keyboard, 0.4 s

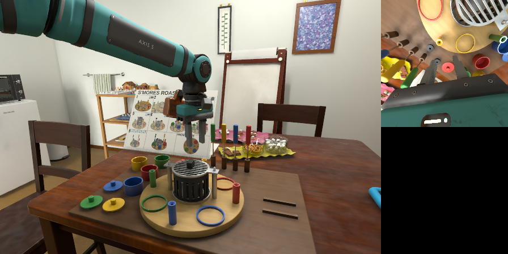R 11 226 647, 0 100 0, -82 0 -57, 40. Camera 359, -1 27 96, 100 3 0

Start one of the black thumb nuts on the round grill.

> d5 f53 w43 q17
